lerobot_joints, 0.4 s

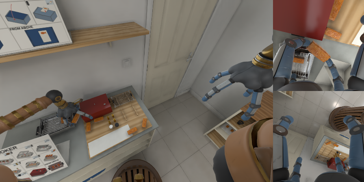R joints 104 95 -64 136 112 -104 -54, 355 -480 529, 0 0 -100, 0 100 0, 195, tips 0 -110 179, 109 0 179, 0 109 179, -109 0 179. L joints 79 74 -107 110 69 -81 115, 554 446 140, 0 0 -100, -19 -98 0, 195, tips 0 142 158, 50 0 181, 0 -139 161, -52 0 182. Torso joints 524. Base. Camera 112 -10 906, 66 -8 -75, -12 -99 0
{"right_j1.pos": 104.3, "right_j2.pos": 94.9, "right_j3.pos": -64.1, "right_j4.pos": 136.1, "right_j5.pos": 112.4, "right_j6.pos": -103.7, "right_j7.pos": -54.3, "right_grip.pos": 100, "right_thumb_x.pos": 0.0, "right_thumb_y.pos": -109.6, "right_thumb_z.pos": 178.9, "right_index_x.pos": 109.4, "right_index_y.pos": 0.0, "right_index_z.pos": 179.0, "right_middle_x.pos": 0.0, "right_middle_y.pos": 109.4, "right_middle_z.pos": 179.0, "right_ring_x.pos": -109.4, "right_ring_y.pos": 0.0, "right_ring_z.pos": 179.0, "left_j1.pos": 78.8, "left_j2.pos": 74.0, "left_j3.pos": -106.8, "left_j4.pos": 110.4, "left_j5.pos": 68.9, "left_j6.pos": -80.6, "left_j7.pos": 114.5, "left_grip.pos": 100, "left_thumb_x.pos": 0.0, "left_thumb_y.pos": 141.5, "left_thumb_z.pos": 157.9, "left_index_x.pos": 49.8, "left_index_y.pos": -0.2, "left_index_z.pos": 181.3, "left_middle_x.pos": 0.2, "left_middle_y.pos": -138.9, "left_middle_z.pos": 161.1, "left_ring_x.pos": -52.5, "left_ring_y.pos": -0.1, "left_ring_z.pos": 181.8, "t1.pos": 523.9, "forward.pos": 0.0, "left.pos": 0.0, "turn_left.pos": 0.0}

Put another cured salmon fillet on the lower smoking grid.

{"right_j1.pos": 104.3, "right_j2.pos": 94.9, "right_j3.pos": -64.1, "right_j4.pos": 136.1, "right_j5.pos": 112.4, "right_j6.pos": -103.7, "right_j7.pos": -54.3, "right_grip.pos": 100, "right_thumb_x.pos": 0.0, "right_thumb_y.pos": -109.6, "right_thumb_z.pos": 178.9, "right_index_x.pos": 109.4, "right_index_y.pos": 0.0, "right_index_z.pos": 179.0, "right_middle_x.pos": 0.0, "right_middle_y.pos": 109.4, "right_middle_z.pos": 179.0, "right_ring_x.pos": -109.4, "right_ring_y.pos": 0.0, "right_ring_z.pos": 179.0, "left_j1.pos": 82.6, "left_j2.pos": 74.0, "left_j3.pos": -104.1, "left_j4.pos": 100.8, "left_j5.pos": 71.1, "left_j6.pos": -79.6, "left_j7.pos": 115.5, "left_grip.pos": 100, "left_thumb_x.pos": 0.0, "left_thumb_y.pos": 141.5, "left_thumb_z.pos": 158.4, "left_index_x.pos": 44.5, "left_index_y.pos": -0.2, "left_index_z.pos": 180.1, "left_middle_x.pos": 0.2, "left_middle_y.pos": -139.9, "left_middle_z.pos": 160.2, "left_ring_x.pos": -47.5, "left_ring_y.pos": -0.1, "left_ring_z.pos": 181.0, "t1.pos": 524.0, "forward.pos": 0.1, "left.pos": -0.1, "turn_left.pos": 0.0}
